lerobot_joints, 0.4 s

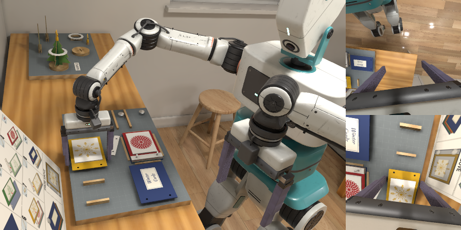R joints 101 41 -117 75 -76 73 -45, 552 -305 45, 0 0 -100, 96 -27 0, 120. L joints 121 44 -97 108 -64 97 -116, 400 183 260, 0 0 -100, 0 100 0, 128. Torso joints 329. Base. Camera 872 478 792, -53 -65 -55, -82 56 12
{"right_j1.pos": 100.5, "right_j2.pos": 41.1, "right_j3.pos": -117.3, "right_j4.pos": 74.7, "right_j5.pos": -76.3, "right_j6.pos": 72.8, "right_j7.pos": -45.0, "right_grip.pos": 94, "left_j1.pos": 121.0, "left_j2.pos": 43.9, "left_j3.pos": -97.2, "left_j4.pos": 107.9, "left_j5.pos": -64.4, "left_j6.pos": 97.0, "left_j7.pos": -115.8, "left_grip.pos": 100, "t1.pos": 328.5, "forward.pos": 0.0, "left.pos": 0.0, "turn_left.pos": 0.0}

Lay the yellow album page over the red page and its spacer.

{"right_j1.pos": 100.2, "right_j2.pos": 41.0, "right_j3.pos": -117.4, "right_j4.pos": 74.7, "right_j5.pos": -76.4, "right_j6.pos": 72.4, "right_j7.pos": -45.0, "right_grip.pos": 80, "left_j1.pos": 121.0, "left_j2.pos": 43.9, "left_j3.pos": -97.2, "left_j4.pos": 107.9, "left_j5.pos": -64.4, "left_j6.pos": 97.0, "left_j7.pos": -115.8, "left_grip.pos": 100, "t1.pos": 328.5, "forward.pos": 0.0, "left.pos": 0.0, "turn_left.pos": 0.0}
